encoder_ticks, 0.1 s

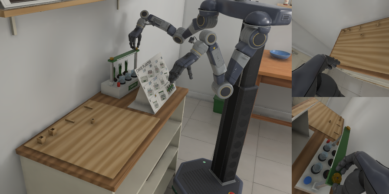R joints 80 61 -40 58 73 -96 -68, 414 -581 278, 0 0 -100, 85 52 0, 30, tips 15 24 125, 24 69 126, 6 69 125, -10 40 62, -22 40 57. L joints -13 26 1 126 -8 -115 6, 430 145 324, 0 0 -100, -100 0 0, 96, tips 15 12 123, 21 -106 124, 4 -106 125, -13 -107 122, -28 -104 102. Torso joints 777. Base. Camera 1070 1238 835, -34 -83 -45, -93 36 5
2955,2743,1589,2708,2875,953,1273,30,15,24,125,24,69,126,6,69,125,-10,40,62,-22,40,57,1904,2344,2062,3479,1956,739,2111,96,15,12,123,21,-106,124,4,-106,125,-13,-107,122,-28,-104,102,777,0,0,2048

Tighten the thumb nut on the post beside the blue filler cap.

2955,2742,1589,2710,2873,954,1273,31,15,24,125,24,69,126,6,69,125,-10,40,64,-22,40,58,1904,2344,2062,3480,1956,738,2111,96,15,12,123,21,-106,124,4,-106,125,-13,-107,122,-28,-104,102,777,0,0,2048
